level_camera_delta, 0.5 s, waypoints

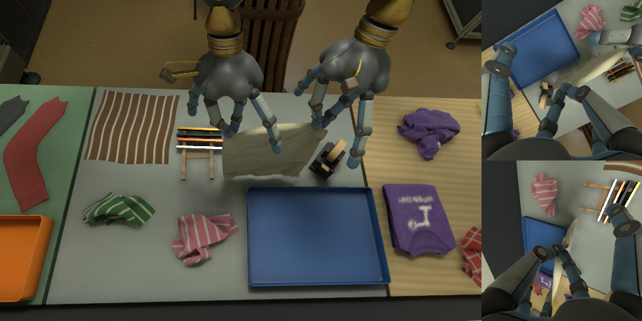R 14 509 285, 9 94 -33, 57 23 79, 0, tips 0 -11 182, 115 0 177, -1 6 181, -115 0 177. L 213 476 288, -14 93 -33, -94 -23 -25, 0, tips 0 11 182, 116 0 177, -2 -4 181, -115 0 177. Base. Camera 800, 6 93 37, 100 -7 0

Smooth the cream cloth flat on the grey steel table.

R500540530499500500500t500531479i500500500m502461471r500500500 L499549538499500500500t500468479i500500500m502540472r500500500 B500499500
